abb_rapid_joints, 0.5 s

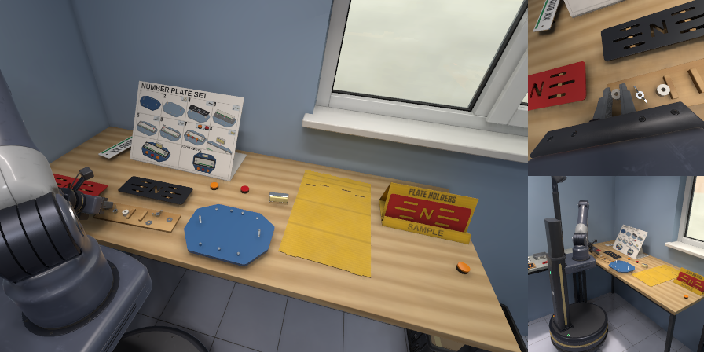R joints -53 52 131 -134 48 4, 349 190 824, 71 6 -71, 8 -100 0, 16. Torso joints 515. Base. Camera -136 -410 1426, 78 17 -60, 25 -97 5
MoveAbsJ [-53.2,52.3,131.3,-134.3,47.5,4.1], vmax, fine, tool0;
g_MoveTo 16.2;
Set_torso [514.6];
Set_base [0.0,0.0,0.0];

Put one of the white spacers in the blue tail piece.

MoveAbsJ [-49.9,37.0,136.3,-121.0,41.4,-7.4], vmax, fine, tool0;
g_MoveTo 0.2;
Set_base [-0.1,-0.1,0.0];
